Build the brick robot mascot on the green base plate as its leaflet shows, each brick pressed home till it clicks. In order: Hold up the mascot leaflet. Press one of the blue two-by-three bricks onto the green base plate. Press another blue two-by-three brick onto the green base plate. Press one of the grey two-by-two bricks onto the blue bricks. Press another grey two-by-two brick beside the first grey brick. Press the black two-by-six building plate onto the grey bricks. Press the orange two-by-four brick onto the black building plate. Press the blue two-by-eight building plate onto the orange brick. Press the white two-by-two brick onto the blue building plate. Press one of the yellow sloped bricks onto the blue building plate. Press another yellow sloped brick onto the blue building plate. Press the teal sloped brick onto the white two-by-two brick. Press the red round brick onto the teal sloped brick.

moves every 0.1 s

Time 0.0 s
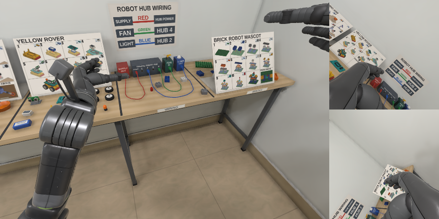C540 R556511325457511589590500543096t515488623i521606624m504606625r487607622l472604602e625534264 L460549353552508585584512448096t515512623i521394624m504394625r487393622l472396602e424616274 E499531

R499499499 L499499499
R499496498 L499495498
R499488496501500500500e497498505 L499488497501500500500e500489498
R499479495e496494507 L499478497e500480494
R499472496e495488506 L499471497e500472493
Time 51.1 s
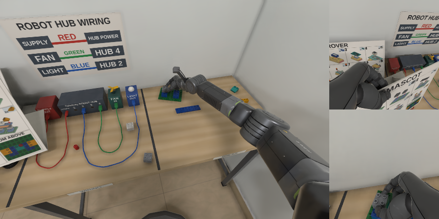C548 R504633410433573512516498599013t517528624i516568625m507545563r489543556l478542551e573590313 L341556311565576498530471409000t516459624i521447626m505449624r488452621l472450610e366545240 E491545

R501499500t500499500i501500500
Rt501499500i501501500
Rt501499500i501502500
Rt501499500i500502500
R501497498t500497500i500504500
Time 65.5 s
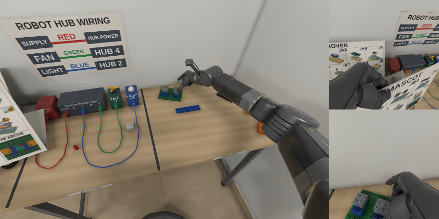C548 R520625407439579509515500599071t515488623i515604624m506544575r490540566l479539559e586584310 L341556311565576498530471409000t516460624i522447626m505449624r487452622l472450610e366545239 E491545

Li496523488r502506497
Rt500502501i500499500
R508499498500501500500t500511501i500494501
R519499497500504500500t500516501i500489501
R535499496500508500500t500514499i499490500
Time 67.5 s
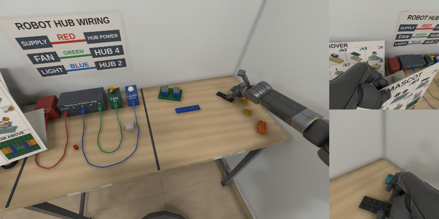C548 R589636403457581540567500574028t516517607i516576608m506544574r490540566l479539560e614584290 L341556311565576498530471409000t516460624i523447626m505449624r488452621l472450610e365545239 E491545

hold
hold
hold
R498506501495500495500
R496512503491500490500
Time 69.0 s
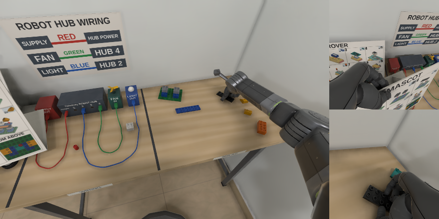C548 R587645405488599512568500573016t517524608i517567609m506544574r490540566l479539560e596583305 L341556311565576498530471409000t516460624i523447626m505449624r488452621l472450610e366545239 E491545

Rt500508495i502489493l501500497
R500494499501499501500t500510497i501491496m500500497r500500497 Lt502463478i496524487r501506497
R500483499501498501500t500512496i502487495m500500497r500500497l501501497
R494470500500495500500t500510496i502488496m500500497
R483459501500492500500t500506497i502491497m500500497r500500497
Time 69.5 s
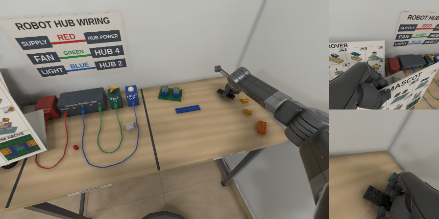C548 R584637405487599511564500577016t517524607i517566608m506544569r490540561l479540555e598581305 L341556311565576497530471409000t516460624i522447626m505449624r488452621l472450610e365545239 E491545

R468462502500490500500t500505497i501493497m500500497r500500497l500500498e500485506
R454474502500489500500m500500497l500500498e491490510
R445487502500488500500m500500497r500501497l500500498e483497512
R441495503500488500500t499504498m500500497l500501498e476501513
R442498503500489500500e473502514
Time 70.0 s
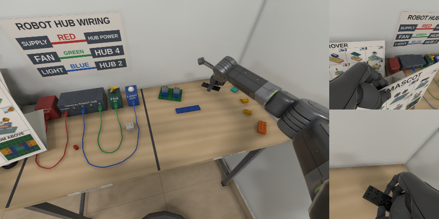C548 R559628406485599508548500588016t518525607i517567608m506544564r490541557l479541552e594577309 L341556311565576497530471409000t516460624i522447626m505449624r488452621l472450610e366545239 E491545

R442499503500489501500e471502514
R443499503500489501500m500501499r500501499l500501499
R442498503500488500500
R441499503500488500500
R442499503500489500500r499502499
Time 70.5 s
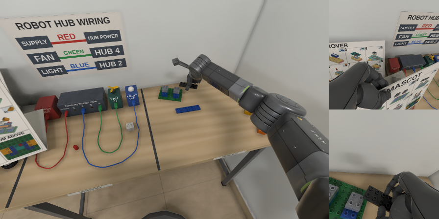C548 R533628408484599505532500595016t517525607i517567608m506545563r490542556l478542551e577578316 L341556311565576498530471409000t516460624i522447626m505449624r488452621l472450610e366545239 E491545

R447500502500490500500
R453501502501491500500
R463503501501493501500e470497505
R477507501500495501500e478498503
R488507500500497500500
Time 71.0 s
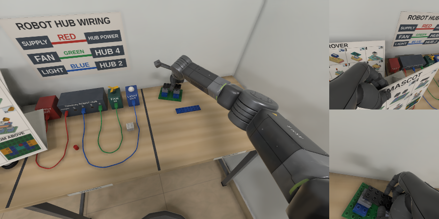C548 R511630409483599503518501598016t517525607i517567608m506545563r490543556l478542551e562577319 L341556311565576498530471409000t516460624i522447626m505449624r488452621l472450610e366545239 E491545

hold
Li497525486
hold
hold
hold
hold
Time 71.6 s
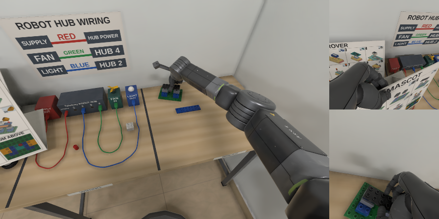C548 R510631409484599503517500599016t517525607i517567608m506545563r490543556l478542551e560578319 L341556311565576498530471409000t516460624i521447625m505449624r488452621l472450610e366545239 E491545

hold
hold
R502501499501498504500
R502502499502497507500
R503503499
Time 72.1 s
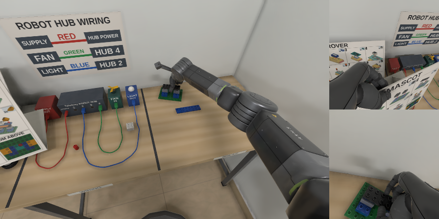C548 R510632409481598503516500599016t517525607i517567608m506545563r490543556l478542551e563579318 L341556311565576498530471409000t516460624i521447625m505449624r488452621l472450610e366545239 E491545

R501502499
hold
hold
Rt500505497i502491496
R501500499500500501500t500507497i502490496
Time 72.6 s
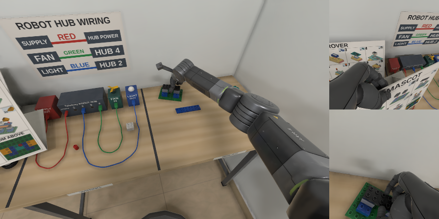C548 R510632409477597504514499599016t517525607i517567608m506545563r490543556l478542551e563580318 L341556311565576498530471409000t516460624i521447625m505449624r488452621l472450610e366545239 E491545

Rt500508496i502488495
Rt500509496i502487495
R501501498t500516493i503481491m500500501r500500501l500500501
R501502498t502523488i505475485
R501504498t502524488
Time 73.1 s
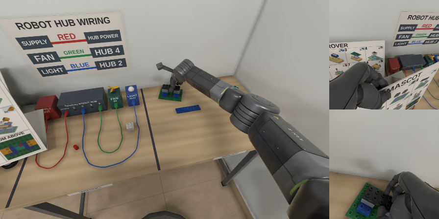C548 R510632409477597504514499599016t517525607i517567608m506545563r490543556l478542551e564580318 L341556311565576498530471409000t516460624i521447625m505449624r488452621l472450610e366545239 E491545

R501506498t502525488i506474484
R501508497m500500499r500500499
R501511497l501500499
R502513496
R502515496
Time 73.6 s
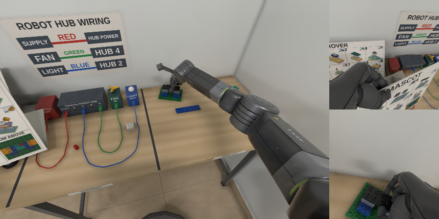C548 R510633410476597505514498599016t517525607i517567608m506545563r490543556l478542551e564581318 L341556311565576498530471409000t516460624i521447625m505449624r488452621l472450610e366545240 E491545

R502518496
R502519495
R502518495
Ri505476488
hold
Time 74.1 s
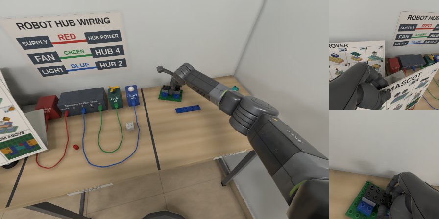C548 R510635409476597505514499599014t518526605i518565605m506545563r490543556l478542551e564582318 L341556311565576498530471409000t516460624i521447625m505449624r488452621l472450610e366545240 E491545

hold
R502507498
R502503499t501518494i503481492
R501502499t500506498i501492498
R500501499t500499499i498499499
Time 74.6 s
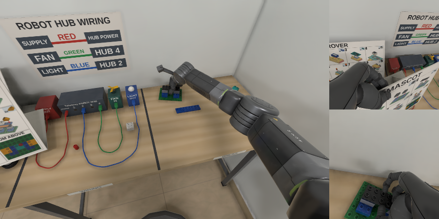C548 R510635409477597504515499599014t518526606i524565607m506545563r490543556l478542551e564581318 L341556311565576498530471409000t516460624i521447625m505449624r488452621l472450610e366545240 E491545

R500501499t499499499i492501498
Rt500497499
R502500499t500497500i499501500
R502498499t499494501i499506500m500500502r500499501l500499501
R502489499t497492501i499510501m500499506r500499502
